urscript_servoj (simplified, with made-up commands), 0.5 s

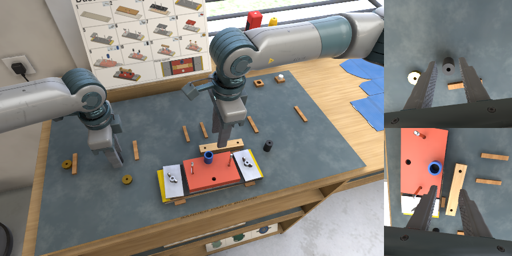R joints 81 24 -88 117 -99 92 5, 493 -43 122, 0 0 -100, 100 -4 0, 39. L joints 84 46 -103 111 80 -76 -26, 550 243 49, 0 0 -100, 100 -4 0, 39. Torso joints 761. Base. Camera 161 124 632, 59 -16 -79, -26 -96 0
right: servoj([1.4118, 0.4177, -1.5345, 2.0363, -1.7194, 1.6076, 0.0797])
right: rq_move(178)
left: servoj([1.4711, 0.8055, -1.7901, 1.9372, 1.3968, -1.3270, -0.4503])
left: rq_move(176)
set_torso([0.761])
set_base([0.000, 0.000, 0.0000])

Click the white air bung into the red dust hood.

right: servoj([1.3989, 0.6629, -1.5210, 1.8078, -1.7213, 1.5445, -0.3886])
left: servoj([1.4633, 0.8081, -1.7919, 1.9374, 1.3822, -1.3169, -0.4489])
left: rq_move(234)
set_base([0.000, 0.000, 0.0005])
